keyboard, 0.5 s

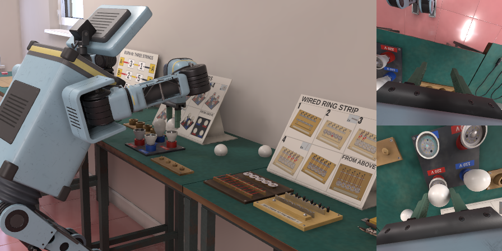R -56 498 2076, -1 100 0, -55 0 84, 49. L -347 470 2236, 0 100 0, -54 0 84, 60. Base. Camera 603, 0 24 97, 100 -1 0

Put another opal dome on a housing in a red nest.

R> a7 f7 s5 x2
